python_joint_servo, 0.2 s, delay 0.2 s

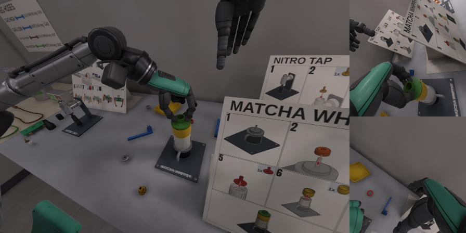R joints 121 11 -65 87 -112 109 -112, 513 45 1131, 0 0 -100, 100 0 0, 96, tips 15 -12 123, 21 106 124, 4 106 125, -13 107 122, -28 104 102. L joints 113 73 -77 129 106 -65 -1, 424 132 994, 4 -3 -100, -51 86 -5, 18, tips 15 -32 123, 23 -65 125, 6 -64 124, -10 -43 56, -22 -42 51. Torso joints 158. Base. Head 22 27. Camera 190 34 1207, 69 33 -64, 36 -93 -9
right.servo_j([2.110, 0.196, -1.132, 1.526, -1.947, 1.902, -1.951])
right.gripper.move(0.096)
right.move_thumb(0.015, -0.012, 0.123)
right.move_index(0.021, 0.106, 0.124)
right.move_middle(0.004, 0.106, 0.125)
right.move_ring(-0.013, 0.107, 0.122)
right.move_little(-0.028, 0.104, 0.102)
left.servo_j([1.977, 1.268, -1.345, 2.255, 1.850, -1.138, -0.011])
left.gripper.move(0.018)
left.move_thumb(0.015, -0.032, 0.123)
left.move_index(0.023, -0.065, 0.125)
left.move_middle(0.006, -0.064, 0.124)
left.move_ring(-0.010, -0.043, 0.056)
left.move_little(-0.022, -0.042, 0.051)
torso.move(0.158)
base.move(0.000, 0.000, 0.000)
head.move(0.383, 0.470)

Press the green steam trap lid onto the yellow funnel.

right.servo_j([2.110, 0.194, -1.134, 1.520, -1.948, 1.899, -1.955])
left.servo_j([1.948, 1.277, -1.360, 2.269, 1.822, -1.110, -0.016])
left.gripper.move(0.003)
left.move_thumb(0.017, -0.049, 0.117)
left.move_index(0.022, -0.054, 0.122)
left.move_middle(0.006, -0.058, 0.121)
left.move_little(-0.021, -0.041, 0.051)
